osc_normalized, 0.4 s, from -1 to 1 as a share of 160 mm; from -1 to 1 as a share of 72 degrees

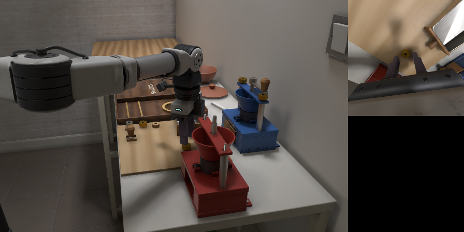R 797 121 902, 1 0 -100, 34 94 1, 36. Camera 810 -624 1328, -6 90 -44, 100 6 -1

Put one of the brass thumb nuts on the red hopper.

[-0.005, -0.003, -0.045, -0.005, 0.005, 0.000, 0.35]
